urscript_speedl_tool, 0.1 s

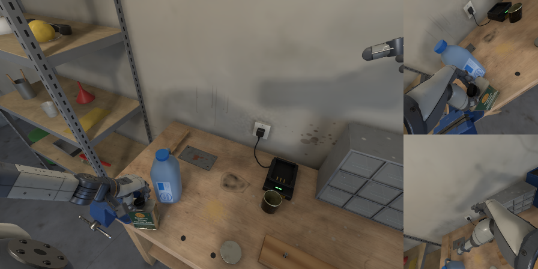R 249 90 263, -52 50 69, 83 14 53, 96, tips 15 -12 123, 21 106 124, 4 106 125, -13 107 122, -28 104 102. L -206 601 337, 0 100 -1, -55 -1 -84, 27, tips 15 -24 124, 24 -67 125, 6 -67 125, -10 -43 56, -22 -41 51. Camera 761, 0 67 74, 100 0 0

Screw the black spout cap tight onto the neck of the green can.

speedl(in_tool([0.000, 0.000, 0.000, 0.00, 0.00, 0.00]), a=5) # right
rq_move(0) # right
set_thumb([0.000, 0.000, 0.000]) # right
set_index([0.000, 0.000, 0.000]) # right
set_middle([0.000, 0.000, 0.000]) # right
set_ring([0.000, 0.000, 0.000]) # right
set_little([0.000, 0.000, 0.000]) # right
speedl(in_tool([0.000, 0.000, 0.000, 0.00, 0.00, 0.00]), a=5) # left
rq_move(222) # left
set_thumb([0.000, 0.000, 0.000]) # left
set_index([0.000, 0.000, 0.000]) # left
set_middle([0.000, 0.000, 0.000]) # left
set_ring([0.000, 0.000, 0.000]) # left
set_little([0.000, 0.000, 0.000]) # left
